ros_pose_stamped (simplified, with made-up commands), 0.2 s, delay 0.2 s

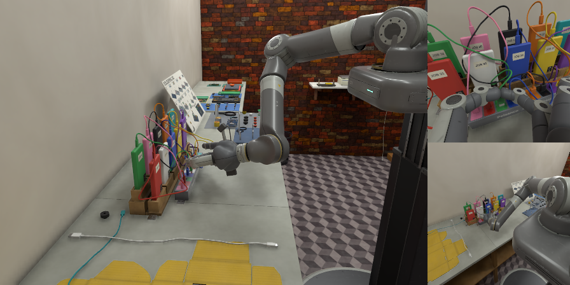R 657 -65 901, 91 -32 -27, -38 -91 -18, 0, tips 0 -8 158, 30 122 160, 0 11 162, -30 126 156. Base. Camera 583 951 1338, 0 -94 -34, -100 1 -1
pose: {position: {x: 0.6567, y: -0.0649, z: 0.9010}, orientation: {x: 0.768, y: -0.208, z: 0.604, w: 0.047}}
gripper: {position: 0.0000}
thumb: {thumb_x: 0.0000, thumb_y: -0.0083, thumb_z: 0.1583}
index: {index_x: 0.0303, index_y: 0.1219, index_z: 0.1596}
middle: {middle_x: 0.0000, middle_y: 0.0110, middle_z: 0.1617}
ring: {ring_x: -0.0303, ring_y: 0.1259, ring_z: 0.1557}
base: {forward: 0.0000, left: 0.0000, turn_left: 0.000}

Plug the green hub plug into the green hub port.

pose: {position: {x: 0.6725, y: -0.0669, z: 0.8939}, orientation: {x: 0.770, y: -0.208, z: 0.601, w: 0.048}}
thumb: {thumb_x: 0.0000, thumb_y: 0.0028, thumb_z: 0.1498}
index: {index_x: 0.0303, index_y: 0.1241, index_z: 0.1580}
middle: {middle_x: 0.0000, middle_y: -0.0013, middle_z: 0.1558}
ring: {ring_x: -0.0303, ring_y: 0.1261, ring_z: 0.1555}
